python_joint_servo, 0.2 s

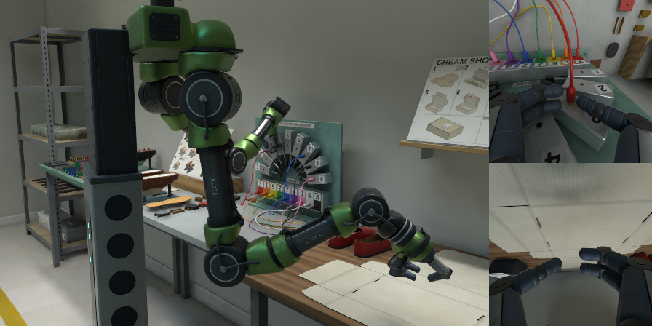R joints 35 0 121 0 -69 -132, 517 -439 124, 55 20 -81, -35 94 0, 23, tips 0 -20 130, 12 20 130, -12 20 130. L joints 24 45 83 -50 -95 -118, 636 594 281, 16 29 -94, -21 94 25, 17, tips 0 17 126, 12 -17 131, -12 -18 131. Torso joints 597. Base. Camera -254 -1171 564, 40 90 -17, 92 -40 -1
right.servo_j([0.604, -0.007, 2.115, -0.001, -1.206, -2.297])
right.gripper.move(0.023)
right.move_thumb(0.000, -0.020, 0.130)
right.move_index(0.012, 0.020, 0.130)
right.move_middle(-0.012, 0.020, 0.130)
left.servo_j([0.426, 0.778, 1.446, -0.869, -1.651, -2.062])
left.gripper.move(0.017)
left.move_thumb(0.000, 0.017, 0.126)
left.move_index(0.012, -0.017, 0.131)
left.move_middle(-0.012, -0.018, 0.131)
torso.move(0.597)
base.move(0.000, 0.000, 0.000)

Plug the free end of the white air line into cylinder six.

right.move_index(0.012, 0.020, 0.131)
right.move_middle(-0.012, 0.019, 0.130)
left.servo_j([0.421, 0.781, 1.544, -0.858, -1.707, -2.155])
left.gripper.move(0.022)
left.move_thumb(0.000, 0.020, 0.129)
left.move_index(0.012, -0.019, 0.131)
left.move_middle(-0.012, -0.019, 0.131)
